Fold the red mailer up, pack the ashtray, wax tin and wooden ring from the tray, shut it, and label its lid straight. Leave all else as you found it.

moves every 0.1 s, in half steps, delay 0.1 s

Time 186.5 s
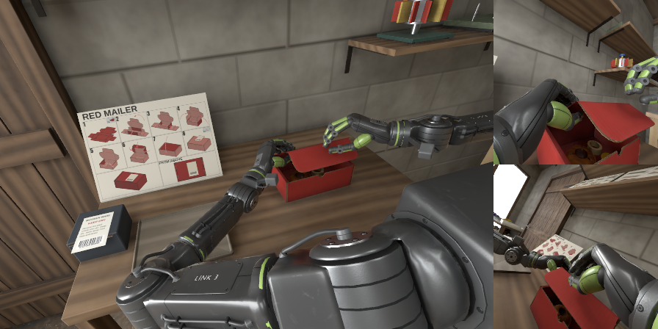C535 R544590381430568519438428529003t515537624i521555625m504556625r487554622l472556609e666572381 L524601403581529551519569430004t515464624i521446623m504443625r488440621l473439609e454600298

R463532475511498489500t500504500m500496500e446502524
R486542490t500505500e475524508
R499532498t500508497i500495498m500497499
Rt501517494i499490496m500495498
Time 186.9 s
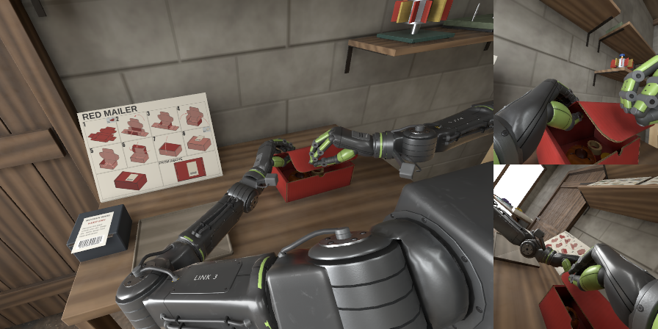C535 R537598377435572523432431524000t515541625i521552626m504551625r488551622l472553609e658575384 L524601403581529551519569431004t515464624i521446623m504443625r488440621l472440609e454600298

R500500500t502521491i499488495m500494497
Rt502512496i499492497m500497499
Rt501501500i499497499m501500500
Ri499497499m501500500
Ri500497499
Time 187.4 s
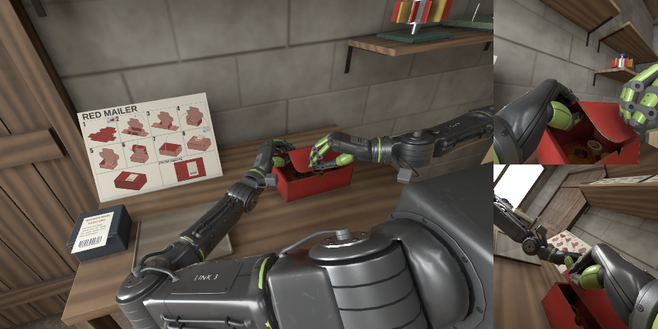C535 R537599377434572523432430524000t515542624i521552626m504550625r488551622l472553609e658575384 L524601403581529551519569430004t515464624i521446623m504443625r488440621l472440609e454600298

R501498502t500502499
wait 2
Rt500503499
hold
R503500503
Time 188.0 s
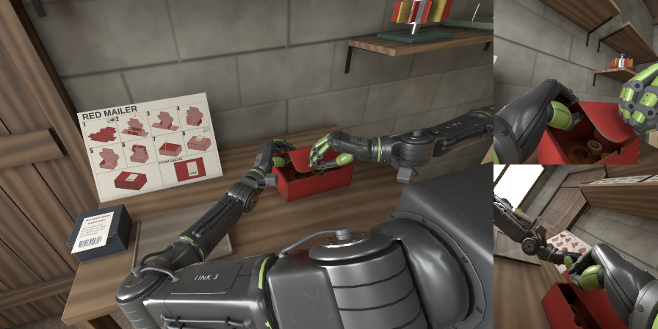C535 R537599378434572523432430524000t515542624i522552626m504550625r488551622l472553609e658575384 L524601403581529551519569430004t515464624i521446623m504443625r488440621l472440609e454600298

R507506512501496502500
R507516512503496505500
R502526501504498509500
R494532490503498511500
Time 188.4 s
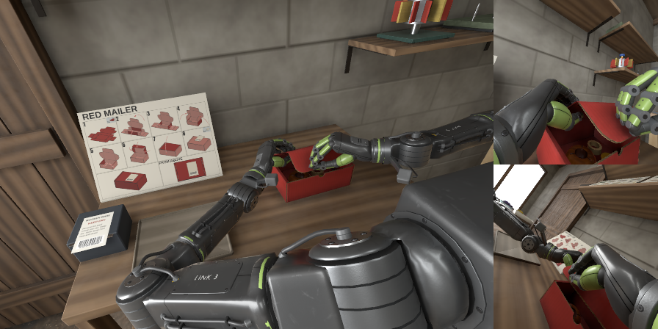C535 R538602379431569523434428521000t515542624i522552626m504550625r487551622l472553609e661581382 L525601403581529551519569430004t515464624i521447623m504443625r488440621l472440609e454600298

R490534491503500513500
R488532499505500514500i499497499
R488528505505500514500
R490522512503500513500e497552481
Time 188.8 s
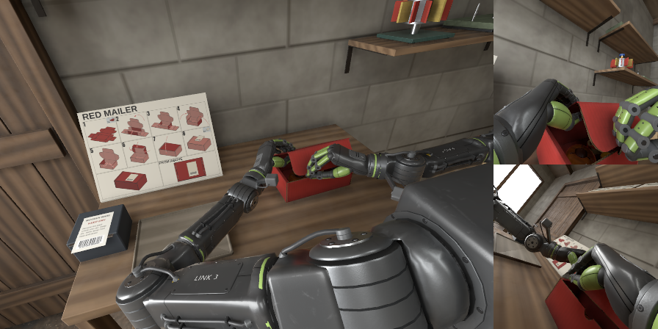C535 R535608378425561524441421518000t515542624i521552626m504550625r488551621l472553609e660595378 L525602403581529551519569430004t515464624i521447623m504443625r488440621l472440609e454600298

R491518516503500513500
R491516518503500511500
R490514520504500509500
R493510519502500507500
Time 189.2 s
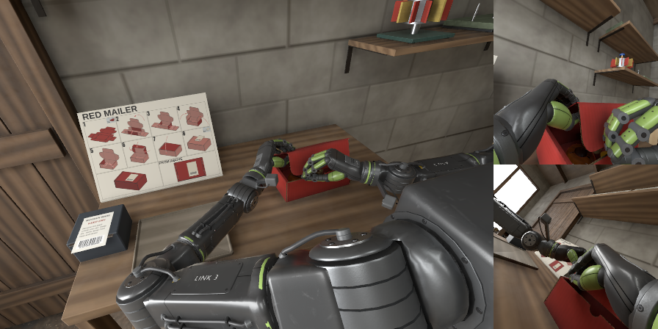C535 R533611382420554526448416516000t515542624i521552626m504550625r488551622l474552609e660605374 L524602403581530551519569430004t515464624i521447623m504443625r488440621l472439609e454600298

R497504512
hold
Lt505478491i500508496
hold
R500502500 L500506500498500499500
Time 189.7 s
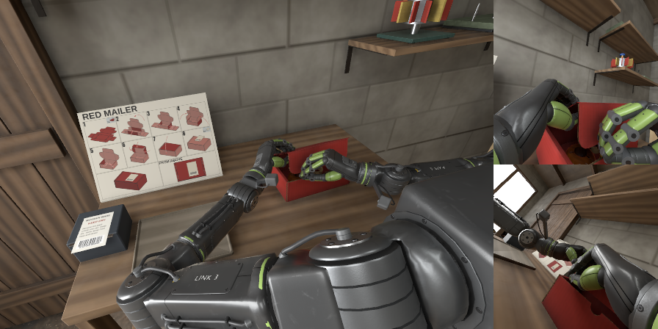C535 R533612383420553526449415516000t515542624i521552626m504550625r488551622l475552609e659607373 L524602404581530551519569430004t515464624i521447623m504443625r488440621l472440609e454600298

R502508499499498502500 L501510496502500501500
R503514497500496500500 L502512494506500502500
R503512497 L502514494506500502500
R504506495 L502516494506500502500
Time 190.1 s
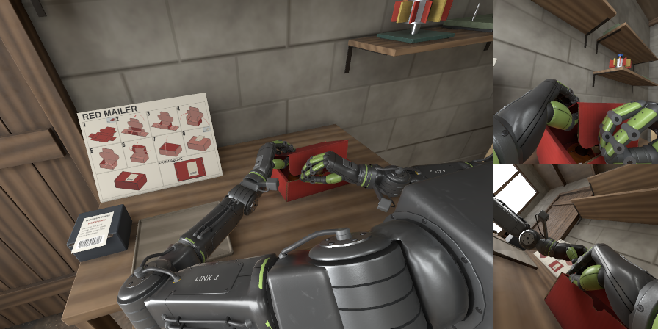C535 R533614383419553525449415515000t515542624i521552626m504550625r488551622l475552609e660609371 L525603403580528553517573434004t515464624i522447623m504443625r488440621l472440609e454601298

R504504493 L502516494508500500500
R504500493 L502518494508500502500
R504498493 L502518494508500502500
R502496492 L501516496504500501500
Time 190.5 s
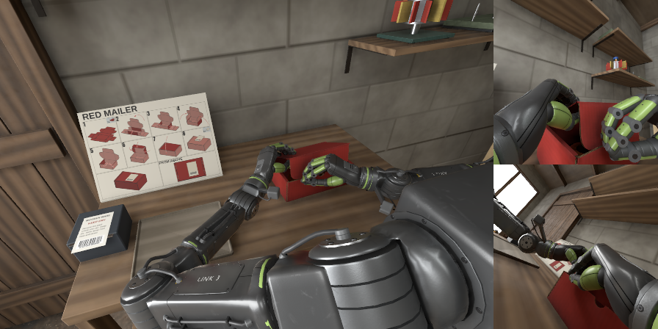C535 R534615381419553525449415515000t515542624i521552626m504550625r488551622l475552609e661610370 L525605402579526555515579441004t515464624i522447623m504443625r488440621l472440609e455603298

L501512498500500500500
hold
hold
R502486492499498498500
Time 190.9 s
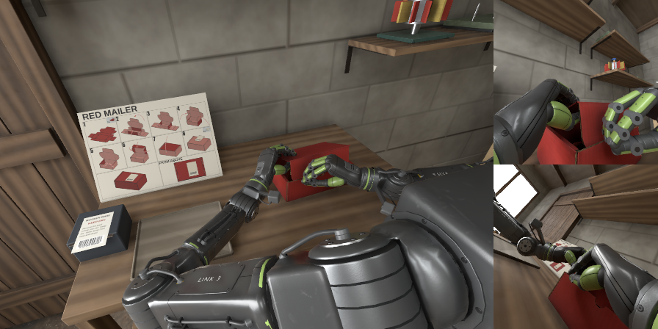C535 R534615381419553525449415515000t515542624i521552626m504550625r488551622l474552609e661610370 L525605402579525555515580442004t515464624i522447623m504443625r488440621l472440609e455603298

R504476485497498495500i500497499 Lt505479492i499507497r500503499l499503500
R506476487498500493500 L500508500
R504476495498500493500
R503462505497500489500e497430534 Lt506477491i499509497m501510496l499504499
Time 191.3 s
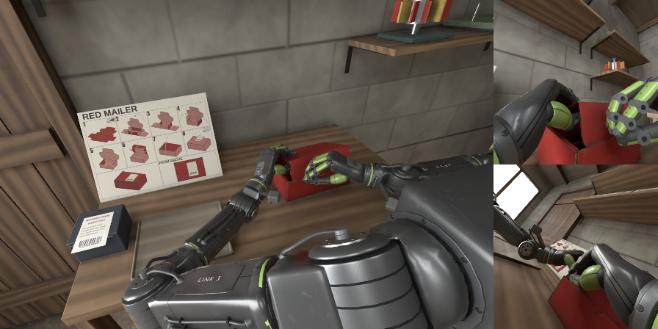C535 R535610379421557524445418517000t515542624i522552626m504550625r488551622l472553609e661602375 L525605402579525556515580442004t515464624i521447623m504443625r488440621l473440609e455603298

R505446514496500484500e497398543 Lt504483494i499507497m500508497l499503499
R506438522495498480500e495372540 L498508499t501494498i500502499m500503499r500501500l500501500
R505442528494496478500 Lt500501500i500499500m500499500r500499500l500499500
R508456538493494471500 L494508498t500502500i500497500m500497500r500497500l499497500
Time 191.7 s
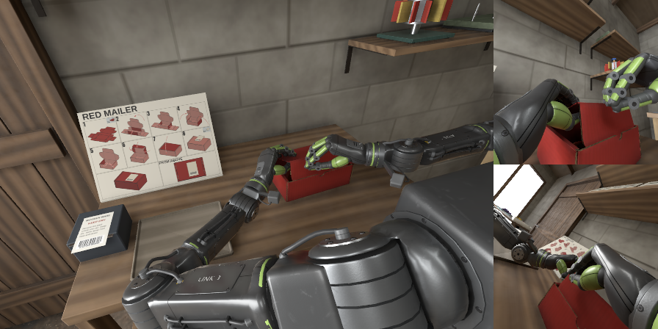C535 R536599383430568520435427519000t515542624i522552626m504550625r488551622l472553609e660577383 L525606402579525555515580442006t515466624i521446623m504443626r488440621l474439609e455603298

R510472546494490467500 L490506497t500499500i500499500m500499500r500499500l499499500
R513484551494488467500 L485504496t500501500i500498500m500499500r500498500l499498500
R513490551492488469500 L479502492t500505499i500492500m500493499r500494500l500496500
R514494554494488469500 L472500488t500506499i500488501m500492498r500493500l499495500
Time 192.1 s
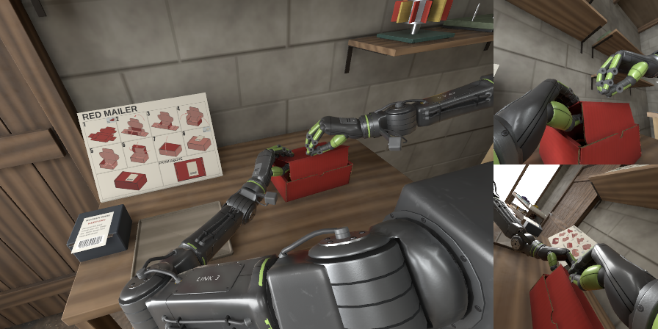C535 R539597394446584511418445516000t515542624i522552626m504550625r488551622l472553609e657547382 L522607401579526555515579441014t515469625i522442623m504438626r488435622l474435609e454601296

R514496554494488469500 L462498486t500505499i500488501m500492498r500493500l499494500
R513498545495490472500 L455496483t500503500i500496502m500497500r500497500l498496500
R511502534496492476500 L451490482i499499501m500499500r500501500l499498500
R511514513498494485500 L451470482t500500501r500503500
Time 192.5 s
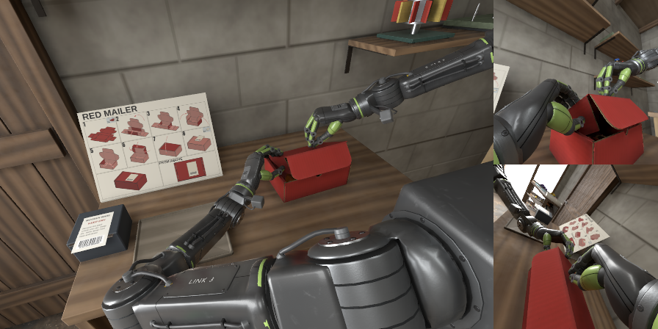C535 R542597404463593504408463511000t515542624i522552626m504550625r488551622l472553609e643525376 L512606398579525555516579441029t515475624i521431625m504430625r488429622l472429609e451596292

R511524499t501504499i499496499 L454450485m500502500l500501500
R508520494i499497499 L474460489i500501500r500502500
hold
Rt500502499i500497499
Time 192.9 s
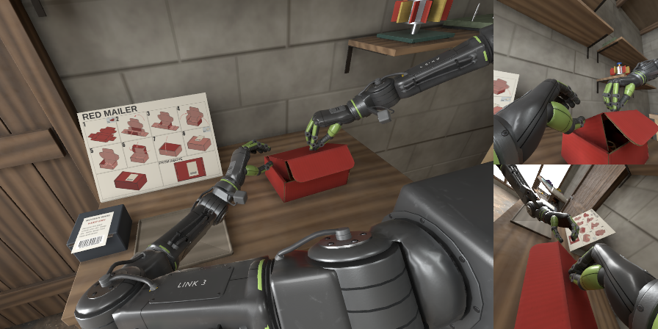C535 R543600404466594504407465510000t514542624i521551626m504550625r488551622l472553609e642526376 L506599395579526555515579441027t515474625i521433625m504432625r488432622l472430609e448590288

L502498501
Rt501502499
Rt501503499
hold
L504498499
hold
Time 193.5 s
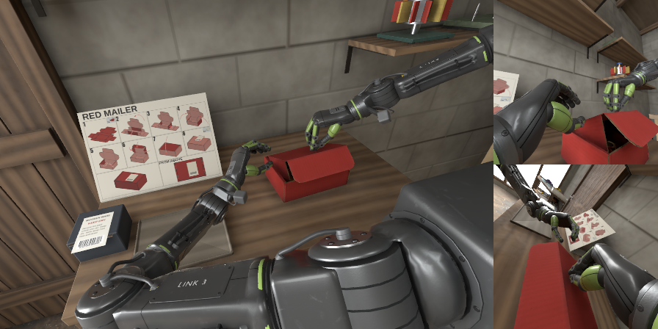C535 R543601404466594504407466510000t514542624i521550626m504550625r488551622l472553609e642526376 L506599396579525555516579441026t515474625i521433625m504432625r488432622l472430609e448590288

hold
hold
L510514503496494499500t500503500i500497500m500497500r500497500l500497500
L519528507491490495500i500496500m500496500r500496500
Rt500503499 L521526508493492496500t500503500l500497500
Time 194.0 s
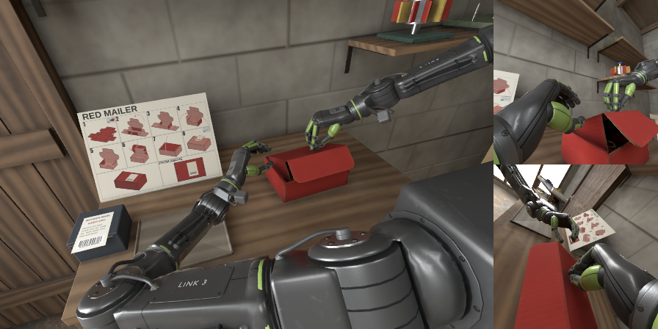C535 R543601404466594504407466510000t514542624i521550626m504550625r488551622l472553609e642526376 L507602396578526557518578440029t515475625i521432625m504431625r488431622l472428609e449593288

R510496501i500499500 L519516505496496499500
R542486512500498508500 L522508504
R578474526502496515500 L528502506498498499500
R599480533500494521500t500502499 L529500506
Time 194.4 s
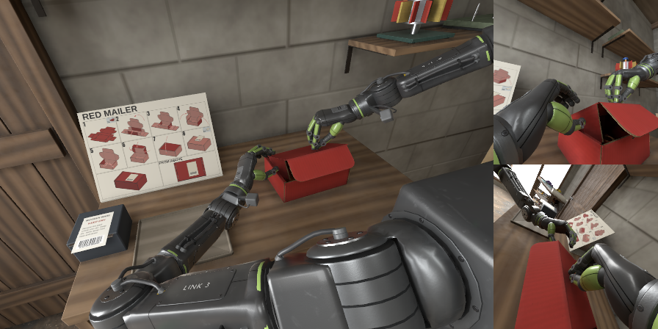C535 R548599406462593503408462509000t514542624i522552626m504550625r488551622l472553609e652528375 L511605398577526558521576438033t515477625i521429625m504428625r488428622l472426609e451597290

R600492536500494523500i500498499e605572494 L526500505
R593516538502494523500e599600496 L513500504
R589534539501494525500
R578548534500492523500 L501498498
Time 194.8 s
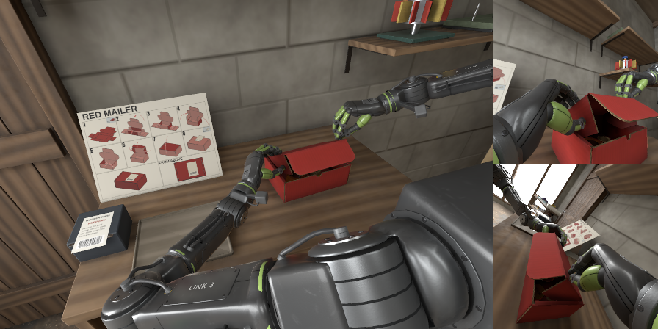C535 R568599414447585502416447504000t514542623i522552626m504550625r488551622l472553609e673547374 L515606399577527558521575438034t514478625i521429625m504428625r488428622l472426609e452599291

R562552525500494521500l500499500 Lm500501500
R532562513501496519500l501500500
R505568504502496517500t500503499l501500500 Lm500502500
R488564497500496515500l500501500
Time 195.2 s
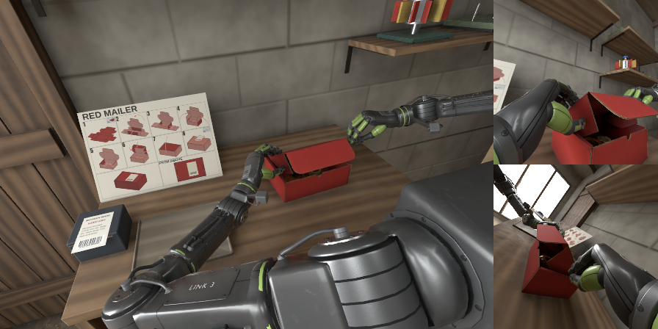C535 R579611418434575500425434501000t514542623i522552626m504550625r488551622l473553609e677563374 L515606399577527558521575438034t515478625i521429625m504427626r488428622l472426609e452599291

R483554493499498510500l499500500
R483534493 Lm500503499
R485514494501500502500
R484502491i499497499
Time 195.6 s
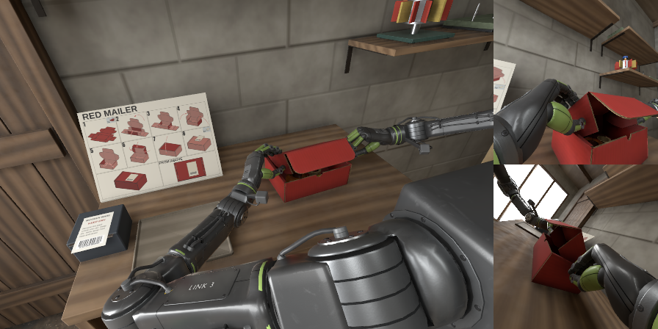C535 R575621418430571499429430500000t514542623i522552626m504550625r488551622l472553609e674570376 L515606399577527558521575438034t515478625i521429625m504428626r488428622l472426609e452599291

R482500491 Lm500503499
R487498494t501503499
Lm500504499
hold
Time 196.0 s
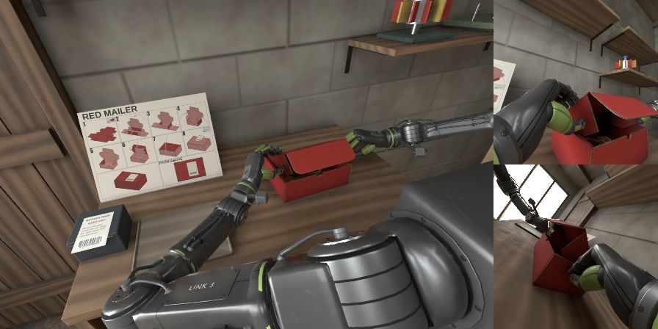C535 R572622417429571499429429499000t514542623i521551626m504550625r488551622l472553609e673571377 L515606399577527558521575438034t515478625i521429625m504428625r488428622l472426609e452599291

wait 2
Lt501500499
R499496496
Rt500503499i500498499
hold
Ri500499500
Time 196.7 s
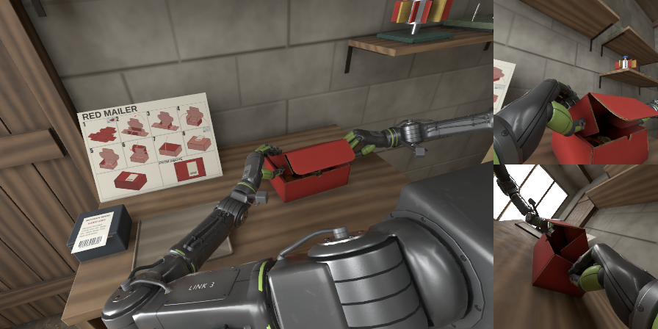C535 R572621416429571499429429499000t514542623i522551625m504550625r488551622l472553609e673571377 L515606399577527558521575438034t515478624i521429625m504429625r488428622l472426609e452599291

Lt500498500i500501500m500501500r500506500l500505500
L502498499502500501500t500493500i500503500m500502500
L509492498504500501500t501490498i500505499m500503499
L515486498508500502500t501489498i500505499l500502500
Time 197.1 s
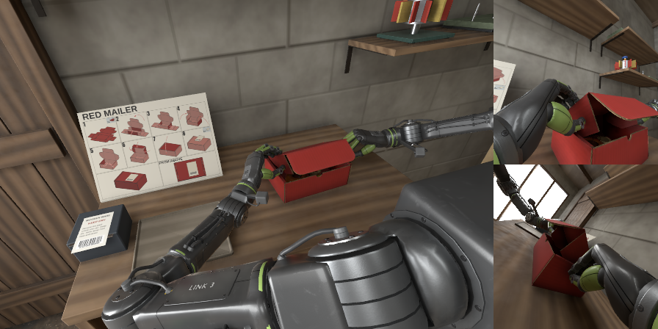C535 R572621416429571499429429499000t514541624i521550626m504550625r488551622l472553609e673571377 L515605399576526559521576439027t515473624i521431625m504430625r488433622l472431609e452599291

L517488498508500502500t501488497i500506499m500504499r500503499
L516490500506502502500t501490498i500505499
L516494502t501492498i500506499
Rt501503499 L516496502t501492498i500509498m500507499r500501500l500504500
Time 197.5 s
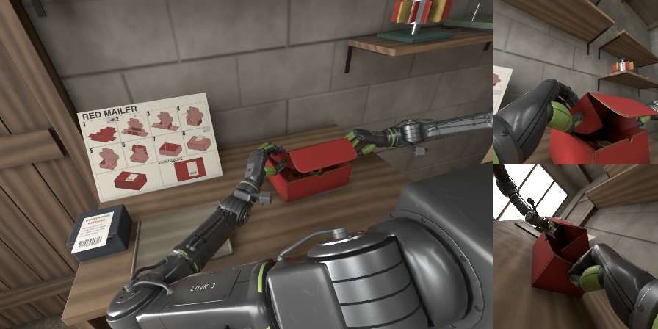C535 R572621416429571500429429499000t514540624i521548625m504550625r488551622l472553609e673571377 L517603400576525560520579442014t516463621i521435624m504433624r487436620l472432609e453601292

Ri501502500 L518496503498500499500t501493498i500509498m500507499l500505500
L520496503496502499500t501493498
L519496505496502499500t501495499i500504500l500504500
Rt500503499 L515494506494502498500t501495499i500504499m500503499
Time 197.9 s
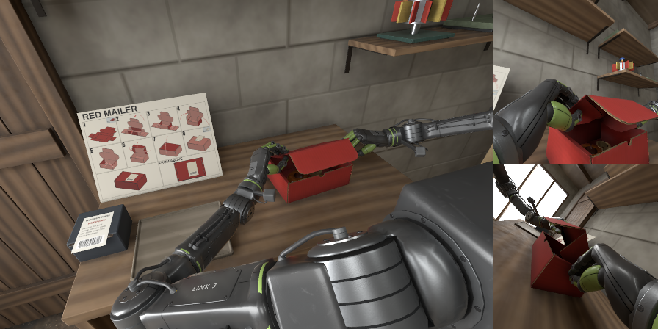C535 R572621416429571500429429499000t514540624i522549624m504550625r488551622l472553609e673571377 L520603401576526559520578440005t515459621i521441624m504439624r487437621l473437609e454602293

Ri500502501 L513494504493500496500t501494499i499506499m500504500l500503500
Rt500503499 L512494503493500496500t501493498i499507498
L510494503490500497500t502493498m500504499l500502500
L507494504488500497500t502492497i500507498m500505498
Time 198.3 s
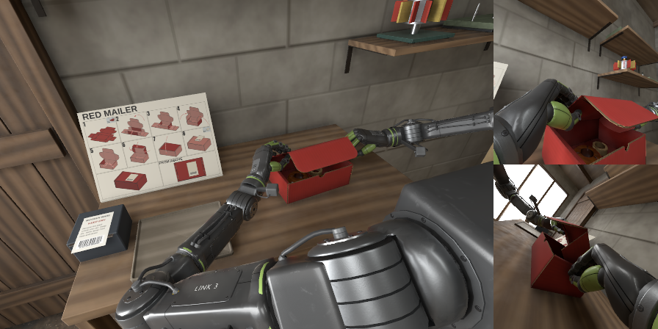C535 R572621416429571500429429499000t513540624i522548624m504550625r488551622l472553609e673571377 L521602402577528558522574436003t515459621i520442624m504440624r487437620l472439609e454603293

L508496502490500497500
R500498494 L506498500492502498500t503491497m500505499
R514484485500502500500 L506500500
R528470474500504500500t500503499 Lt503490497
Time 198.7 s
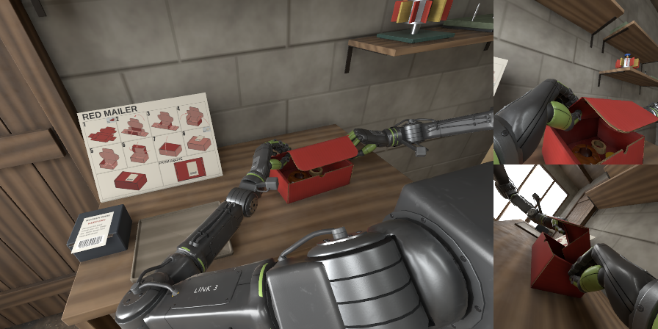C535 R574620415429571500429429500000t513540624i522549625m504550625r488551622l472553609e675570375 L522602402578529556523570432003t515459621i521443624m504440625r487437621l472440609e454603293

R527462468500506500500
R520460464500506500500t500502499 Li500507498m501506498l500501500
R511448451500508500500
R502438438500510500500
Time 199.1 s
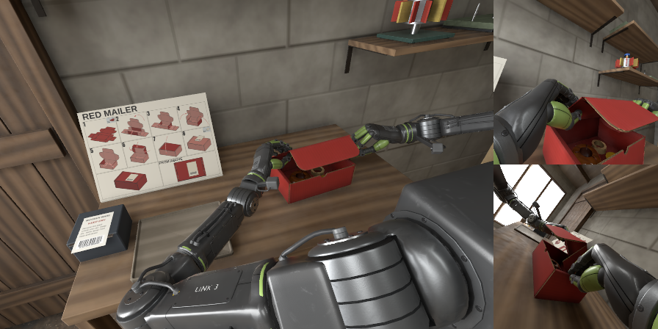C535 R578611408430571503429430504000t514541623i522551626m504550625r488551622l472553609e685566368 L522602402578529556523570432002t515459622i521443624m504440625r487437621l472441609e454604294

R492432429500512500500
R480434428500514500500 Lt502489496m500507498l500502500
R456444434500516500500i500499500
R434458438501514498500
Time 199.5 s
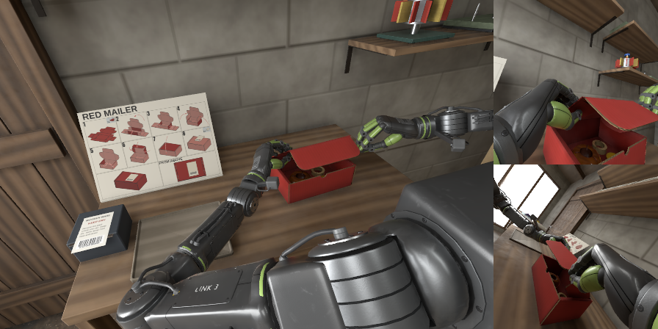C535 R573598394431571511430430511000t513539623i521546624m504550625r488551622l472553609e691563361 L522601402577529556523570432002t515458622i521442624m504440626r487437621l472442609e454603294

R417474446499512498500t501504499 Li499508497m500508496l500502500
R408484458500512500500 Lt503490496m500507497
R409492469499512502500t501507498
R413498476499510502500t501507498
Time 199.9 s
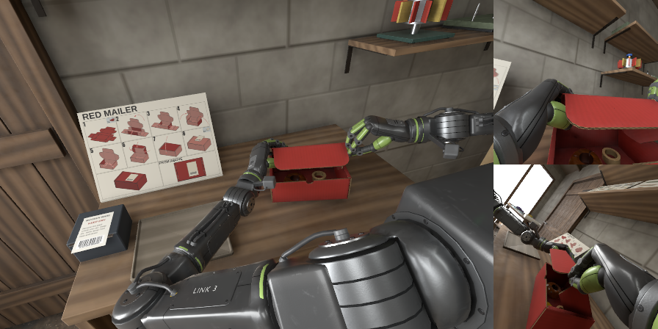C535 R558593383433572518430431518000t512535624i521543623m505543621r489545619l472553609e682574369 L519601402577529557523570433004t510457621i521440625m504436627r487432622l470443610e453602293

R414510480499506502500i501508503 Lr501503499
R416520481499502502500m499509505e407546551
R500498500500500500500t500511497i503513504r499508504 L500498500500500500500
Rt500509498i503514505m499512506l500501500
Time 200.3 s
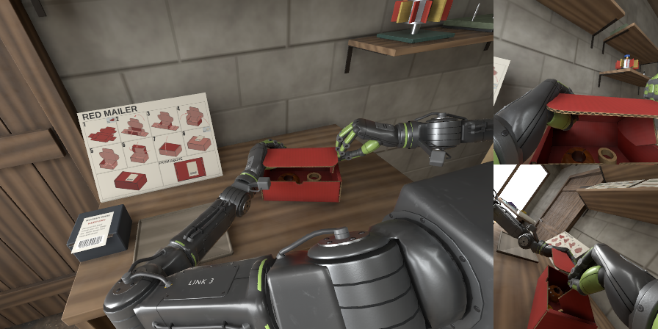C535 R553592380434572520431431521000t513535624i521543623m505543621r489544618l472553609e677579373 L517601402580528553522569431005t509458621i521440625m504436627r488430622l472445609e451596294

Rt500503499i503513503m499511504r499506502l500503500
Rt500498500i502512503m499510503r499509503l500504500
Ri502513504m499510504r499510503 Lt507489496r500502499
R496502501i502514504m499511504
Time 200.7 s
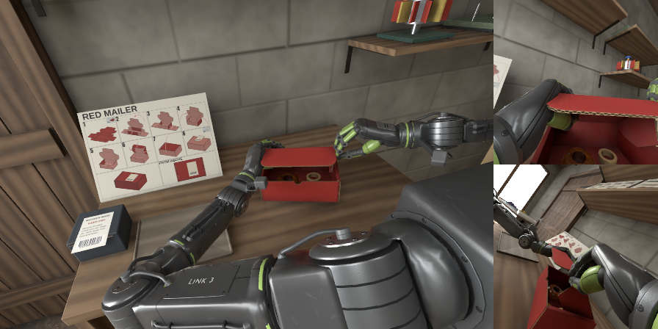C535 R553593381434572520431431521000t513536624i522548623m504548622r488548619l472556609e677579373 L516601402579528554523569432005t510458621i521441625m504437627r488431622l472445609e451597294

R500504500t500501500i501513504m500511504r499510504
R507508498t501502500i501513504m500511504r499510504
R511510499500496500500i500511504m500510504r499509503
R513512497500494500500i499509503m500508504
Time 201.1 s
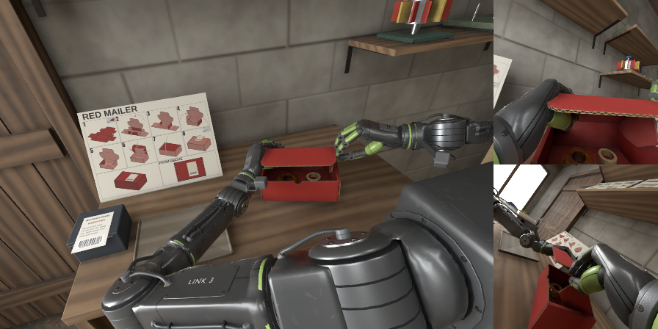C535 R555594380434572520431431520004t513537624i522555625m504556625r488556622l472557609e680579371 L517601402579528555523569432005t510459621i521441625m504437627r488431622l472445609e451597294

R515514498500490500500t501501500i498507502m500505503r499505502
R519516499500484500500i498504501
R523514498500478500500t501501500i499501500m500500501r499501501 L502500499
R530514496499478502500i501496499m500496499r500499500 Lt506487496i500508498m500508497r500501500
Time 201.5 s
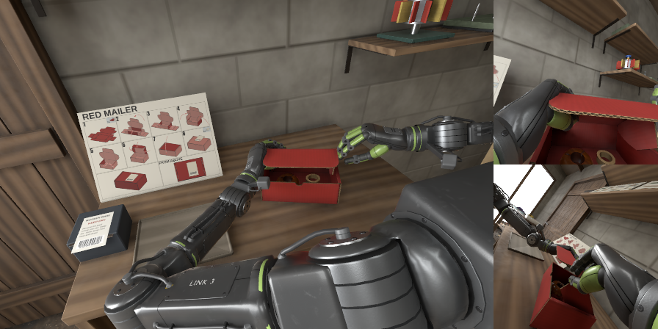C535 R559597379432572513429431512008t514538624i520561627m504560628r487560623l472557609e684575368 L518602402578529555523569432005t510459621i521442625m504437627r488431621l472444609e452598294

R534518491499482504500i501494499m500495498r500496499
R536524483499484504500t501501501i501495499m500495498r501495498
R534528480501484504500i500497499
R530526481501486504500
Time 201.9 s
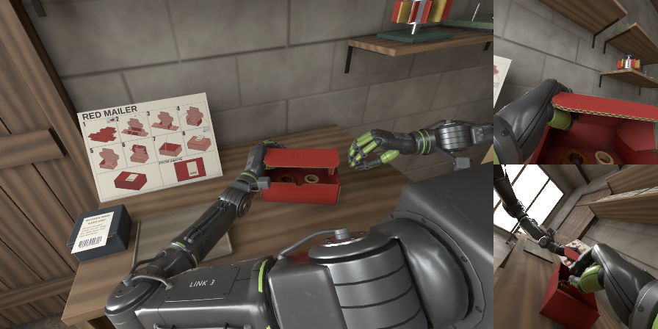C535 R566602376429570504430428504001t515538625i521555626m504555626r487556622l472557609e690571362 L518602402578529555523569432005t509459622i522442625m504437627r488430622l472444609e452599293

R518516488499492502500t500501500
hold
hold
hold
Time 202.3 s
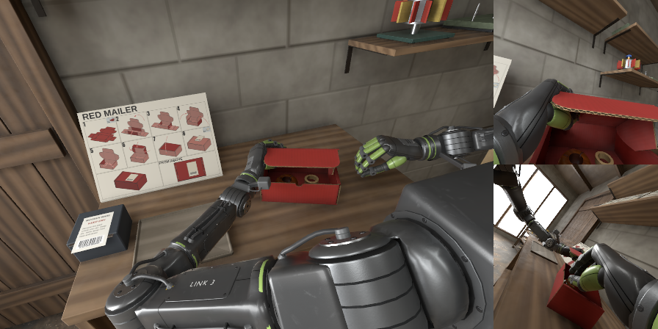C535 R569604375428569501431428501000t515539625i521555625m504554626r488555622l472557609e691571361 L518602402578529555523569432005t509459622i522442625m504437627r488430622l472444609e452599293

hold
R501498498
L499500498
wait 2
R499504496
R493530479501494504500
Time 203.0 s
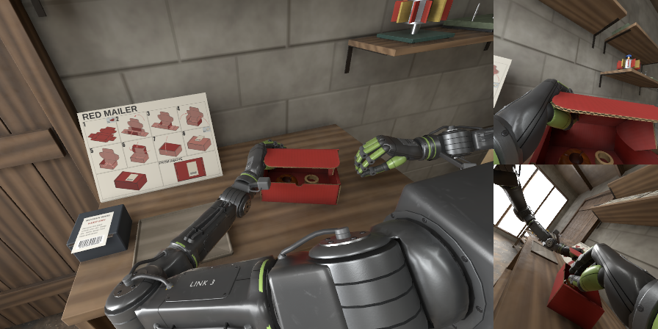C535 R569604375428569501431428501000t515539625i521555625m504554626r488555622l472557609e691571361 L518602402578529555523569432005t509459622i522442626m504437627r488430622l472444609e452598293

R483558462500490508500
R474566458500494508500
R468560458500502508500
R465542468500510506500
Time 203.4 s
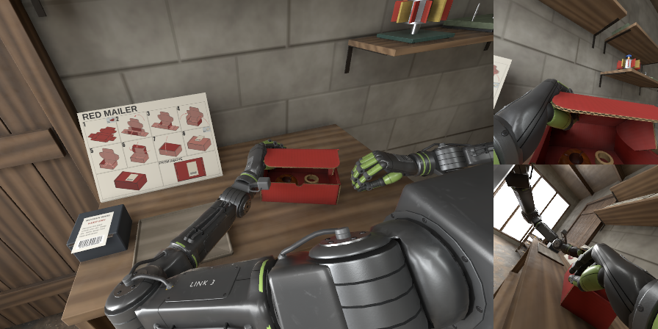C535 R564616368424565498435424499000t515539625i521555625m504554626r488555622l472557609e688588361 L517602402578529555523569432005t510459622i522442626m504437627r488430622l472444609e452598293

R465526476501514504500
R467518478501516502500
R464516482501522502500
R459514484501528504500
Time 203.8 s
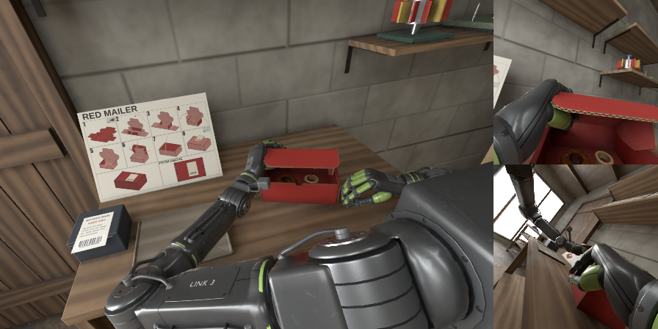C535 R556622363423563507437423505000t515539625i521555625m504554626r488555622l472557609e682612351 L517602402578529555523569432005t510459622i522442626m504437627r488430622l472444609e452598293

R457514490499534504500
R459512497499538502500
R464510504499540502500
R468510510500538500500 Lt506487494i499509496
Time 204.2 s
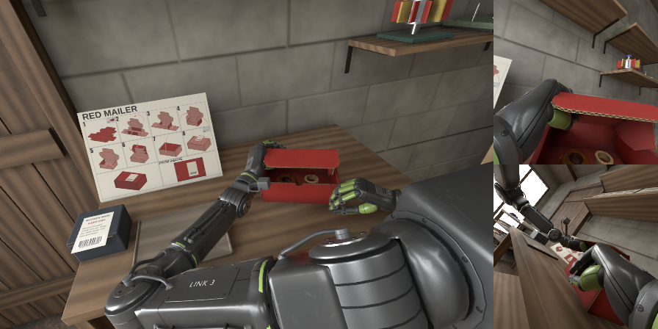C535 R547624362426562526442421520000t515539625i521555625m504554626r488555622l472557609e665637327 L517602402578529555523569432005t510459622i522442626m504437627r488430622l472444609e452598293

R472510513500538500500
R473508513502538501500
R477506516502534501500e411522407
R486502519500524500500e443510451
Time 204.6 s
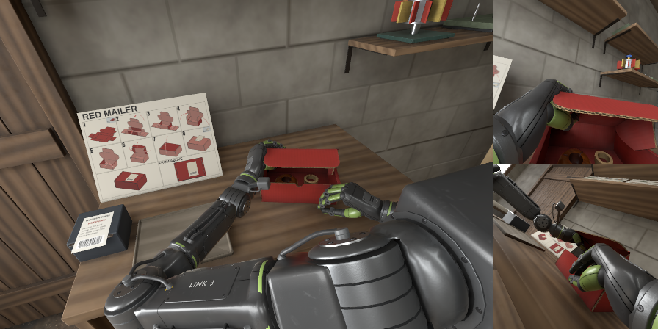C535 R541627366436562545450421535000t515539625i521555625m504554626r488555622l472557609e646646304 L517602402578528556523569432004t510459621i521442625m504437627r488430622l472444609e452599293

R498500522500512500500e474504489
R509498521500502500500e499500512
R512498516500496500500e517498528 L505500504
R519496515500492500500 L509500505
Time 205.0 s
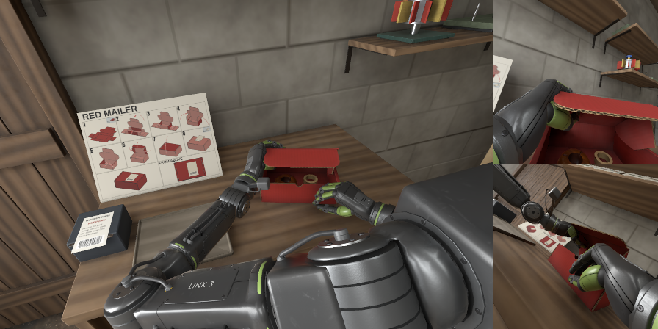C535 R541627370439562550452421539000t515539625i521555625m504554626r488555622l473557609e644646305 L517602402578528556523569432004t510459621i521441625m504437627r488430622l472445609e452599293

R526498518499490502500 L515500506
R537498525499488502500 L524498511
R547498532500488500500l498501500 L531498515
R553498535500486500500 L536498518
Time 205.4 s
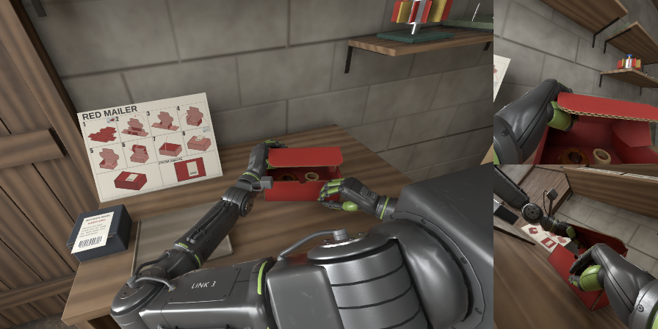C535 R547627374435562545450421535000t515539625i521555625m504554626r488555622l474556609e657642317 L520602404578528556524569432005t510459621i521441625m504437627r488431622l472446609e455603296

R554498538500486500500l497501500 L539498517t504487495m501509496l500497501
R552498537500486500500 L537496516
R548498536500486500500 L534496513
R541498532500486500500l497501501 L526496509
